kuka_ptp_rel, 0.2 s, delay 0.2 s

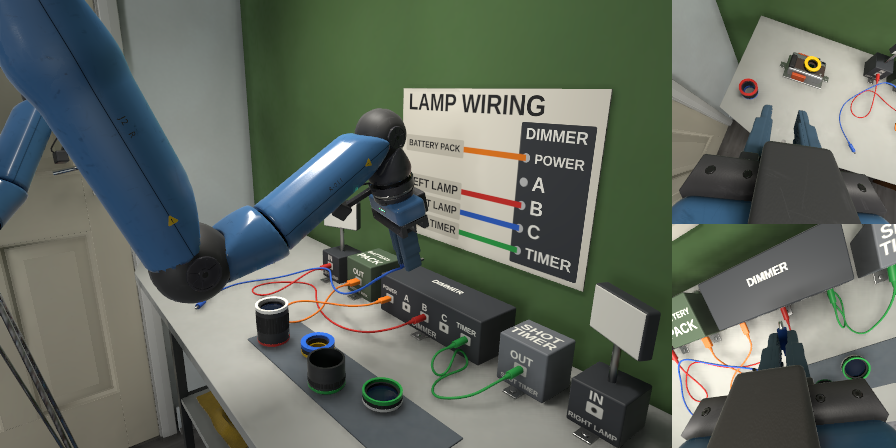R joints 19 14 106 2 -102 12, 542 -371 159, 30 -8 -95, -50 -86 -9, 11. L joints 29 0 137 28 -98 -26, 483 317 276, 70 -14 -70, -20 -98 0, 30. Torso joints 721. Base. Camera -127 -714 448, 77 57 -29, 59 -81 -2

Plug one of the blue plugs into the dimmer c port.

R: PTP_REL {A1 1.55, A2 0.24, A3 -6.79, A4 -0.58, A5 3.80, A6 -5.69}
R: GRIP(0.0)
